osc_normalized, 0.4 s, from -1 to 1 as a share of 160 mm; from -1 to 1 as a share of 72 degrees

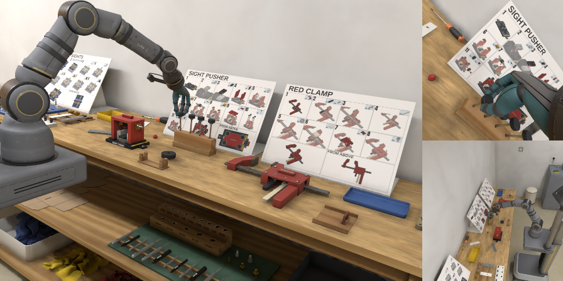R 592 -99 133, 0 0 -100, 100 0 0, 19, tips 13 20 105, 20 51 106, 5 54 106. Base. Camera -444 -924 422, 80 53 -28, 57 -82 7

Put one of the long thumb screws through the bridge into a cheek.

[0.005, -0.002, 0.047, 0.000, 0.000, 0.000, 0.94, 0.002, 0.039, -0.013, -0.004, -0.018, -0.011, 0.000, -0.021, -0.014, 0.000, 0.000, 0.000]
